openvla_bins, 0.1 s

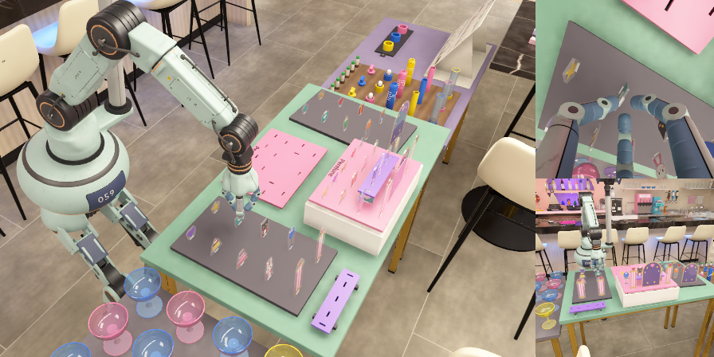R -70 80 1286, -1 72 69, 86 36 -37, 18, tips 0 -17 147, 15 9 147, -15 9 147. Base. Camera 1019, 1 -72 -69

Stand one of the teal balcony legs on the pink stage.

128 133 132 128 128 128 16 128 130 128 126 127 128 130 126 128 128 128 128
